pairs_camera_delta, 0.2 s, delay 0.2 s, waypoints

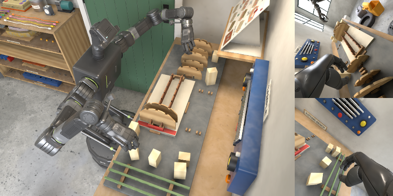R -73 187 939, 11 65 75, 92 22 -32, 16, tips 15 32 124, 24 62 125, 7 62 125, -10 40 66, -21 39 60. L 259 -285 1396, 45 70 55, 38 -71 60, 18, tips 15 -30 124, 24 -63 126, 6 -63 125, -10 -41 66, -21 -39 59. Base. Camera 1071, -8 -64 -76

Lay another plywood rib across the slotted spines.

R: position x=+0 y=+1 z=+1 rotation rx=+0.3 ry=-0.3 rz=+0.3 grip=-1 thumb thumb_x=+0 thumb_y=+0 thumb_z=+0 index index_x=+0 index_y=+0 index_z=+0 middle middle_x=+0 middle_y=-1 middle_z=+0 ring ring_x=+0 ring_y=+1 ring_z=-1 little little_x=+0 little_y=+0 little_z=-1 | L: position x=+51 y=-65 z=+63 rotation rx=-2.8 ry=-1.0 rz=+1.5 thumb thumb_x=+0 thumb_y=+0 thumb_z=+0 index index_x=+0 index_y=+0 index_z=+0 middle middle_x=+0 middle_y=+0 middle_z=+0 ring ring_x=+0 ring_y=+0 ring_z=+0 little little_x=+1 little_y=+0 little_z=-2 | base forward=-1 left=+0 turn_left=+0.0
